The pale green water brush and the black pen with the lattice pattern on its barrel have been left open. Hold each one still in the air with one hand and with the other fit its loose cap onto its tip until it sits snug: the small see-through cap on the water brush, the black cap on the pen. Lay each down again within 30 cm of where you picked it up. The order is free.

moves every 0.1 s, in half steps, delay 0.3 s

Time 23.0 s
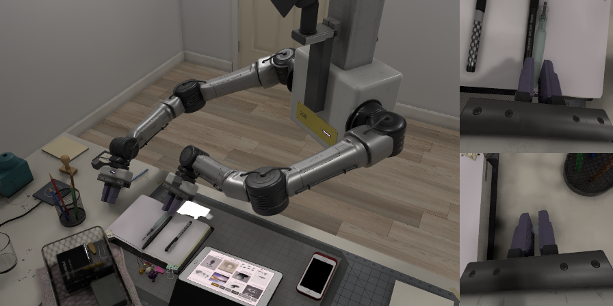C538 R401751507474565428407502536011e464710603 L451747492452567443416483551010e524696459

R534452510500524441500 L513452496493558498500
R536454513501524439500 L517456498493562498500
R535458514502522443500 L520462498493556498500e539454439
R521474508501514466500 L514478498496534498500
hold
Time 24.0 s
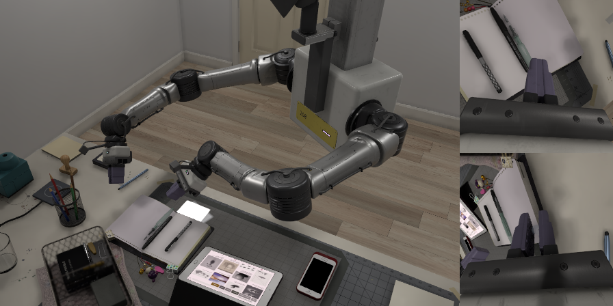C538 R410734510501574433437553557011e461699605 L455732492428565476461490592000e535680439

L493518504507442502500e465526557
L496516504507442502500e468522557
L497514503504452502500
L499510501504466502500
L500504500501482501500
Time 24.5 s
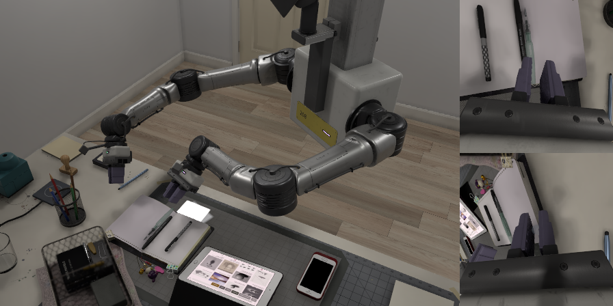C538 R410734510501574433438553557010e461699605 L453735492443566451426485566020e528686449

L500500500500492500500
hold
hold
L499510501500502500487
L497520500500504500500
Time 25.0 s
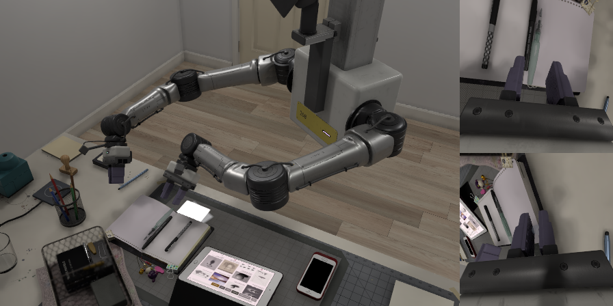C538 R410734510501574433437553557010e461699605 L453737493455567441414483547032e524689457

L494532500
L493534498500504500500
L492530500
L494524500
L497522500
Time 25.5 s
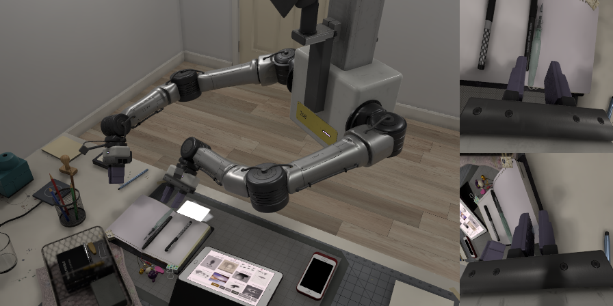C538 R410734510501574433437553557010e461699605 L452742493454567442414483549023e524691457

L500520500
L500516500
L500512500
L500508500
hold
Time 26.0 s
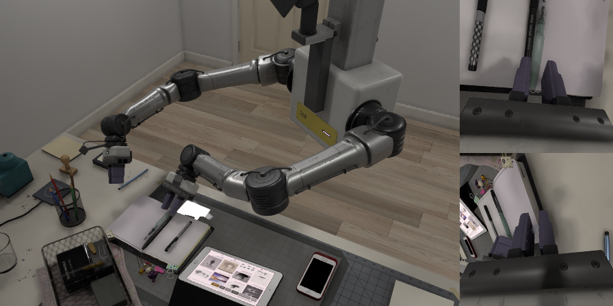C538 R410734510501574433437553557010e461699605 L451748493453567443415483550019e524695458

hold
hold
hold
hold
L500500500500500500481
